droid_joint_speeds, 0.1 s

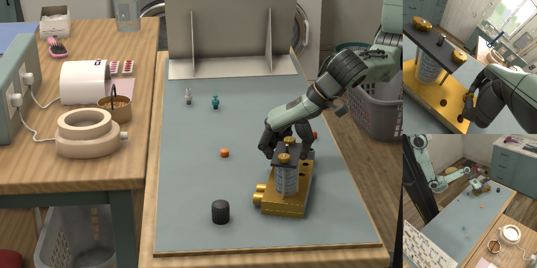R joints -40 -4 110 -36 -87 60, 477 180 54, 5 -2 -100, 90 -42 6, 5, tips 22 37 128, 25 69 130, 8 54 76, -13 52 68. Torso joints 793. Base. Camera 1059 1447 808, -26 -86 -44, -95 31 -3

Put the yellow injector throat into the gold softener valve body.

[0.00, 0.00, 0.00, 0.00, 0.00, 0.00, 0.91, 0.000, -0.033, -0.003, 0.000, 0.042, -0.003, 0.000, 0.000, 0.000, 0.000, -0.001, 0.010, 0.000, 0.000, 0.000, 0.00]
